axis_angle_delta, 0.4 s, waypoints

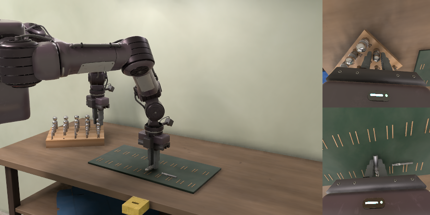R 565 -110 27, 0 0 -100, 30 -95 0, 11. L 586 344 72, 0 0 -100, 17 -99 0, 27. Base. Camera -215 -1150 586, 60 76 -25, 79 -61 2

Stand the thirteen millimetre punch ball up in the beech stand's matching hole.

right position: -0.3 0.7 4.5; rotation: 0.22 0.47 -0.86 13.9; gripper: 0.0
left position: -0.7 -1.5 4.7; rotation: -0.93 -0.27 0.25 2.6
base: 0.0 0.0 0.0
